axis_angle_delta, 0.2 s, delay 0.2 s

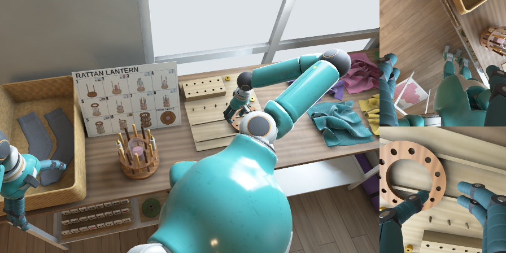R 202 -458 92, 0 1 -100, 37 93 1, 42, tips 0 -30 146, 12 29 147, -12 30 147. L 326 273 497, 0 -1 -100, 27 -96 1, 126, tips 0 75 145, 12 -74 147, -12 -74 147. Base. Camera -57 245 1162, 30 -42 -85, -78 -63 4

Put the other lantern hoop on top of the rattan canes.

right position: -0.3 -0.5 -2.2; rotation: -0.24 -0.04 -0.97 0.8; gripper: 4.2; thumb: 0.0 0.1 0.0; index: 0.0 0.0 0.0; middle: 0.0 0.0 0.0
left position: 0.1 0.0 -0.1; rotation: 0.27 0.94 0.22 0.1
base: 0.0 0.0 0.0
